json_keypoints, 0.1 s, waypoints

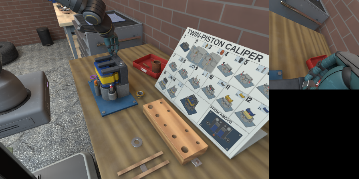R 484 53 174, 0 0 -100, 72 69 0, 10, tips 13 28 104, 20 47 105, 5 53 105. Base. Camera 305 -563 457, 32 72 -62, 90 -43 -3
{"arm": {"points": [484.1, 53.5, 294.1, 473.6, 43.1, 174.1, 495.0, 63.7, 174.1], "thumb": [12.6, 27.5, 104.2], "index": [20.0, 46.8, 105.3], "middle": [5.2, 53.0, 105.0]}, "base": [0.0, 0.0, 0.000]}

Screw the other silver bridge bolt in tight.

{"arm": {"points": [484.9, 53.1, 294.0, 477.8, 46.3, 174.0, 492.7, 59.7, 174.0], "thumb": [17.5, 62.7, 85.3], "index": [16.1, 31.8, 97.6], "middle": [4.2, 36.2, 97.1]}, "base": [-0.4, 0.0, 0.000]}
